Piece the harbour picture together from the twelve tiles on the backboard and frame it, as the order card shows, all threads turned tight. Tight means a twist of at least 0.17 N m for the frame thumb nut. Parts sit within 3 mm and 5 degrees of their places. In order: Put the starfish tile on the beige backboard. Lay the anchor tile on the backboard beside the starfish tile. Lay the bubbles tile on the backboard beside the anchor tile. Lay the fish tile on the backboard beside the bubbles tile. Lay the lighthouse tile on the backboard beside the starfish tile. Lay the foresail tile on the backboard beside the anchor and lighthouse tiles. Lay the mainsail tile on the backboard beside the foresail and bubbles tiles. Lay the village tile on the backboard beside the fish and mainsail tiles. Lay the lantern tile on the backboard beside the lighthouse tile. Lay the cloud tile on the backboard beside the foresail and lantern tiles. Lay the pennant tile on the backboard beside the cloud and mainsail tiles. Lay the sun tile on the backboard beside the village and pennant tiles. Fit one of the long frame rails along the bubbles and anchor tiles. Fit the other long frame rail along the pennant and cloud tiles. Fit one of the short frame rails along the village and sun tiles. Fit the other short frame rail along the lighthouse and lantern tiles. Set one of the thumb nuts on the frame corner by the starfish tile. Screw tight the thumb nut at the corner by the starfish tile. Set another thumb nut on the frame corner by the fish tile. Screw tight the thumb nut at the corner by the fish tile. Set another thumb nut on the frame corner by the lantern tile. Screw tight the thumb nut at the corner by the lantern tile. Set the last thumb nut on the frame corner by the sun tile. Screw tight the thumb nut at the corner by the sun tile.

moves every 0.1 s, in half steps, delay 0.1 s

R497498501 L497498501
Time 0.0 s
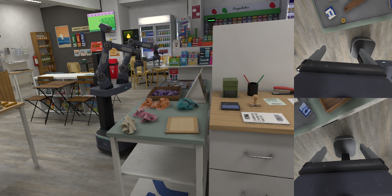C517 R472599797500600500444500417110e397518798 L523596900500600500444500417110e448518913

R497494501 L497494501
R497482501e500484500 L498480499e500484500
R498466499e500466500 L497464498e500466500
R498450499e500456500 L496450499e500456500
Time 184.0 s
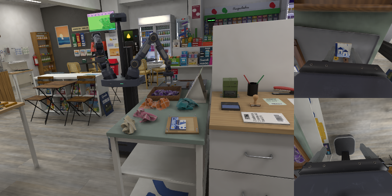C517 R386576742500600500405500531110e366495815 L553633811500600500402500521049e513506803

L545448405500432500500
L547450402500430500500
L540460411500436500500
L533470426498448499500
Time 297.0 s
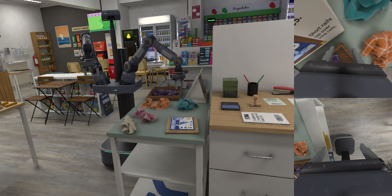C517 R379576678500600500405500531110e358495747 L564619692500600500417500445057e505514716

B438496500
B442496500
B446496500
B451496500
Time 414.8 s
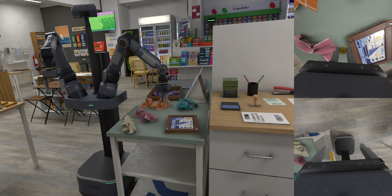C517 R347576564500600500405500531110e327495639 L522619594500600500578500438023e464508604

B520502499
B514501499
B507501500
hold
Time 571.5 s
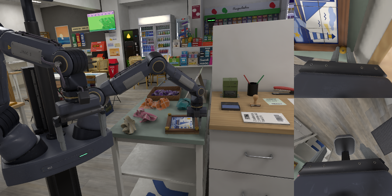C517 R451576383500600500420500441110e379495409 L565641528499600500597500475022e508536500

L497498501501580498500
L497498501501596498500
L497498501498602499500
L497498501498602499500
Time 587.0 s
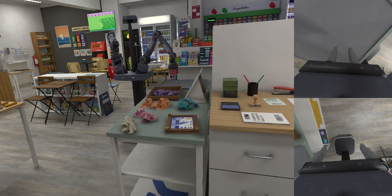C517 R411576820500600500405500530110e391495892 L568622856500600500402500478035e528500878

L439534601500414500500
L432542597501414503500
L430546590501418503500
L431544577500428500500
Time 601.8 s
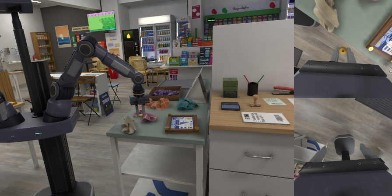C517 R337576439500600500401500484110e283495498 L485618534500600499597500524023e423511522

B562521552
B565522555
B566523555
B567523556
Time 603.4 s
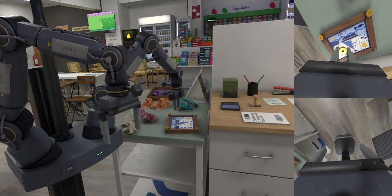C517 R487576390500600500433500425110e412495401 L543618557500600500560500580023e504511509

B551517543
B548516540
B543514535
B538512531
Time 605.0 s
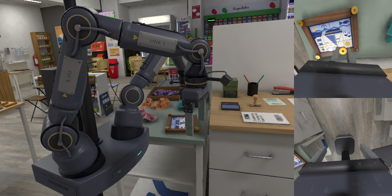C517 R535576396500600500450500413110e460495392 L556619571500600500542500591023e527511516

L520508516500474500500
L537518527500458500500
L552530537500442500500
L559538542501432498500
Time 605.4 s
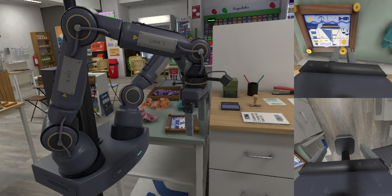C517 R535576396500600500450500413110e460495392 L561622575499600499521501598023e532516517

L555538540503436499500
L544532532503448499500
L527522521501466498500
L513510509501482498500
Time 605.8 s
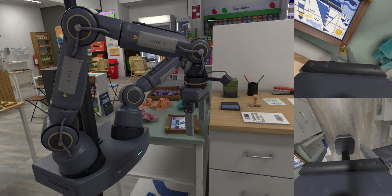C517 R535576396500600500450500413110e460495391 L573630583499600500478500598023e542531521

L503502502
hold
L497498501
hold
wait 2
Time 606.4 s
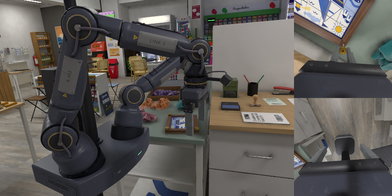C517 R535576396500600500450500413110e460495391 L574631584499600500474500597023e544534521

hold
L496496499
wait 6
L500498500
L500502500
L500510500
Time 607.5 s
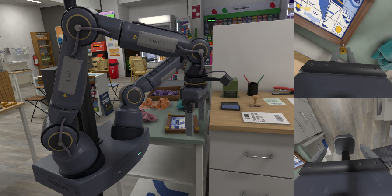C517 R535576396500600500450500413110e460495391 L574631584499600500474500597023e544535522

L500516500
L500522500
L499526502
L497524501
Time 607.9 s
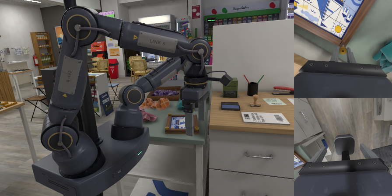C517 R535576396500600500450500413110e460495391 L574634584499600500474500597023e545537522

L497520501
L498514499
L498512499
L497510498
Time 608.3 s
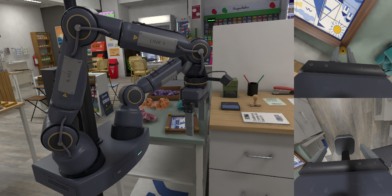C517 R535576396500600500450500413110e460495391 L574639584499600500474500597023e545540523

L498510499
L498506499
hold
hold
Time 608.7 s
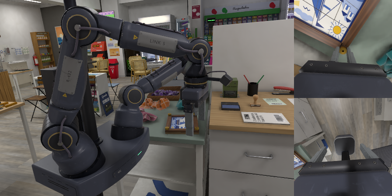C517 R535576396500600500450500413110e460495391 L574641584499600500474499597023e546541524

L498500499498520499500
L498500499498546499500
L498500499498576499500
L498500499500598500500
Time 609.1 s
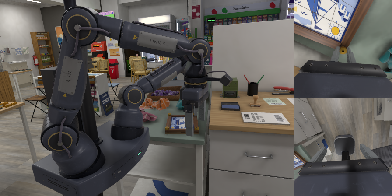C517 R535576396500600500450500413110e460495392 L574641584500600500488500599023e545540524

L498500499500606500500
L498500499498610499500
L498500499498606499500
L498500499500606500500
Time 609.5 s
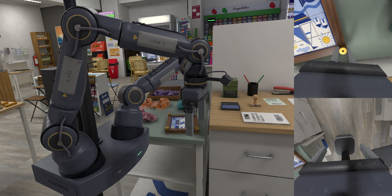C517 R535576396500600500450500413110e460495392 L574641584500600500559500581023e542538528

L498500499500610500500
L498500499498610499500
L498500499498610499500
L498500499500610500500
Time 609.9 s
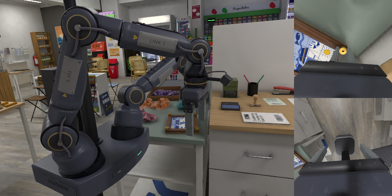C517 R535576396500600500450500413110e460495392 L574641584500600500599500517023e539536532

L498500499500610500500
L498500499498608499500
L498500499498608499500
L498500499500608500500
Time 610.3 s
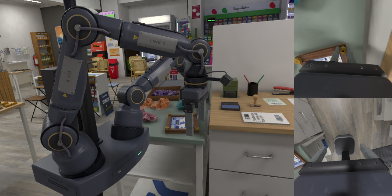C517 R535576396500600500450500413110e460495391 L574641584499600500575500434023e534535536

L498500499501608498500
L498500499498608499500
L498498499498608499500
L497498501498606499500
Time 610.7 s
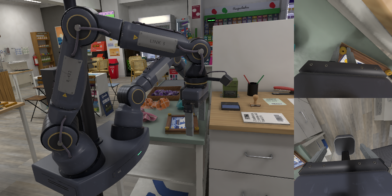C517 R535576396500600500450500413110e460495391 L574641584499600500507500400022e530535540

L497498501498610499500
L497498501500608500500
L497498501500606500500
L497498501500608500500
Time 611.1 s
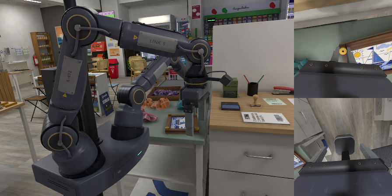C517 R535576396500600500450500413110e460495391 L574641584500600500441500419022e528535543

L497498501500606500500
L497498501500606500500
L497498501500608500500
L497498501498604499500
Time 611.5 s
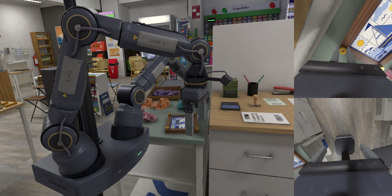C517 R535576396500600500450500413110e460495391 L574642584499600500401499484022e524535546

L497498501498584499500
L497498501500562500500
L497498501500532500500
hold
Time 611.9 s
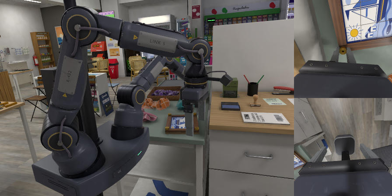C517 R535576396500600500450500413110e460495391 L574642584499600500412500548022e521537549

hold
L497498501501500498512
hold
hold
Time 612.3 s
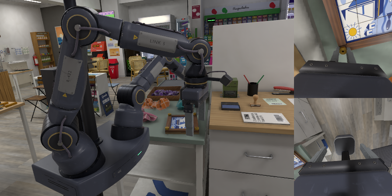C517 R535576396500600500450500413110e460495391 L574642584500600500413500550022e521536549

hold
L498498499
hold
L499498497500496500500
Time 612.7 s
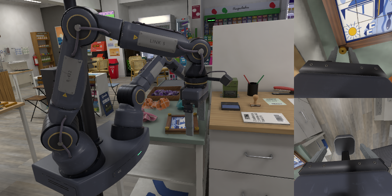C517 R535576396500600500450500413110e460495391 L574642584500600500413500550034e521536549

L498498499500478500500
L498498499500454500500
L497498501500426500500
L498498499500404500500
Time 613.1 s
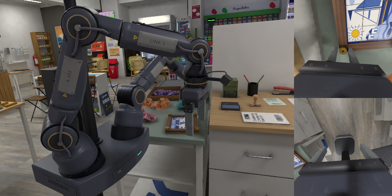C517 R535576396500600500450500413110e460495391 L574642584500600500402500521034e522536548

L498498499500394500500
L497496498500394500500
L496496499500392500500
L498498499500392500500
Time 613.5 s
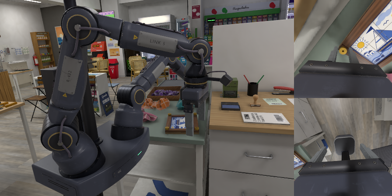C517 R535576396500600500450500413110e460495391 L574641584500600500411500454034e525535545

L498500499500392500500
L498498499502394501500
L497498498500394500500
L498498499500390500500
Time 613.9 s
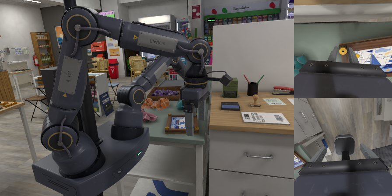C517 R535576396500600500450500413110e460495391 L574642584500600500478500402034e530534541

L497498501500390500500
L498498499500394500500
L496498499500394500500
L496498499500392500500
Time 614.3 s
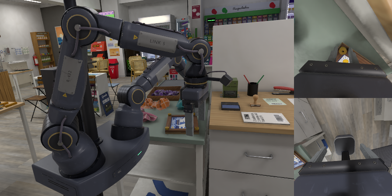C517 R535576396500600500450500413110e460495391 L574642584500600500546500411034e532535538

L498496499500394500500
L498498499500394500500
L497498501500394500500
L498498499500392500500
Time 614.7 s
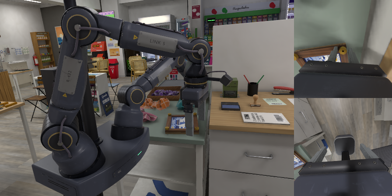C517 R535576396500600500450500413110e460495391 L574642584500600500595500469034e536535534

L498498499500392500500
L497498501500394500500
L497498501500394500500
L498498499500394500500
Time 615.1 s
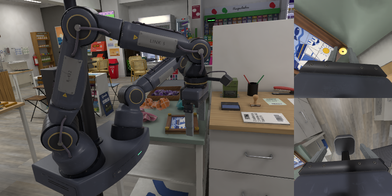C517 R535576396500600500450500413110e460495391 L574642584500600500584500554034e540537530

L498498499500392500500
L498498499502392501500
L497498498502392501500
L497498498500398500500
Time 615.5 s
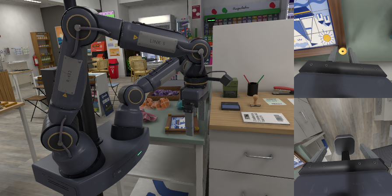C517 R535576396500600500450500413110e460495391 L574642584499600500531500595034e543539527

L497496501500414500500
L497498501500438500500
L498498499500468500500
hold
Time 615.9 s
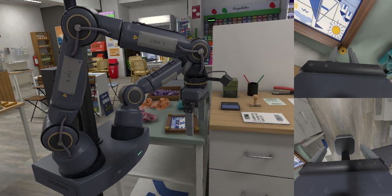C517 R535576396500600500450500413110e460495391 L574642584499600500474500597034e546541524

hold
hold
L496498499501500498482
hold
L498498499500500500500
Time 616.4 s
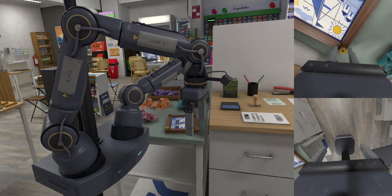C517 R535576396500600500450500413110e460495391 L574642584500600500474500596034e546541524

hold
hold
hold
L497498501500512500500
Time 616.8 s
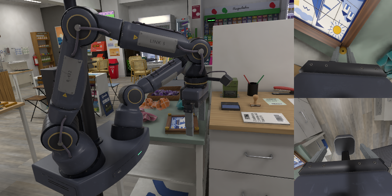C517 R535576396500600500450500413110e460495391 L574642584500600500474500596022e546541524

L497498501500532500500
L497498501500558500500
L497498501500586500500
L497498501498604499500
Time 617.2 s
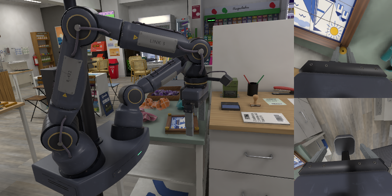C517 R535576396500600500450500413110e460495391 L574642584499600500496500600022e545540525

L497498501498606499500
L497498501500606500500
L497498501500608500500
L497498501498606499500
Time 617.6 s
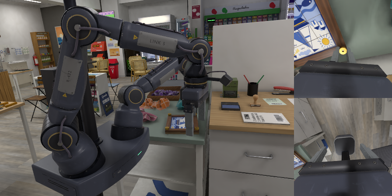C517 R535576396500600500450500413110e460495392 L574642584499600500566500575022e542538528

L497498501500606500500
L497498501500610500500
L497498501500608500500
L497498501500608500500
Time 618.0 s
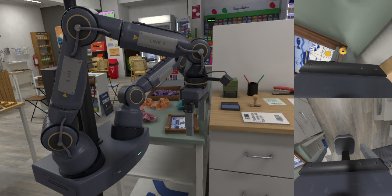C517 R535576396500600500450500413110e460495391 L574642584499600500600501506022e538536532

L497498501498608499500
L497498501498608499500
L497498501500608500500
L497498501500606500500
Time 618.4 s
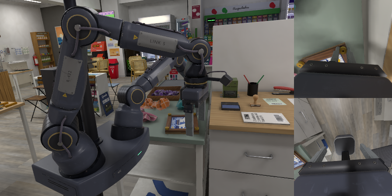C517 R535576396500600500450500413110e460495391 L574642584499600500568500426022e534535537

L498496499498606499500
L498496499498606499500
L498496499498606499500
L498496499498608499500
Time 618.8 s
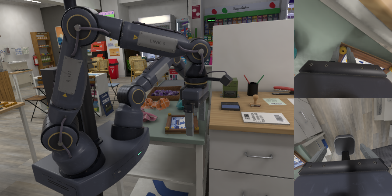C517 R535576396500600500450500413110e460495391 L574642584499600500497500400022e530535541

L498496499498608499500
L498496499498608499500
L498496499498608499500
L498496499500608500500
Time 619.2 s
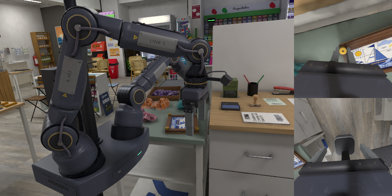C517 R535576396500600500450500413110e460495391 L574642584500600500434500425022e527535543

L498496499500608500500
L498496499498608499500
L498496499498606499500
L498496499500598500500
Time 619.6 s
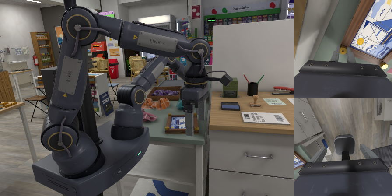C517 R535576396500600500450500413110e460495391 L574642584500600500400500504022e523536548

L498496499500574500500
L498496499498546499500
L498496499498522499500
hold
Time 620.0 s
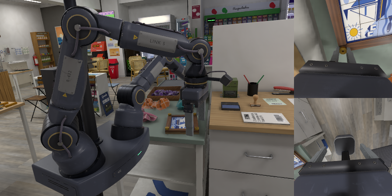C517 R535576396500600500450500413110e460495391 L574642584499600500413500549022e521537549

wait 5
L498494499
hold
hold
L498494499500500500512
hold
hold
hold
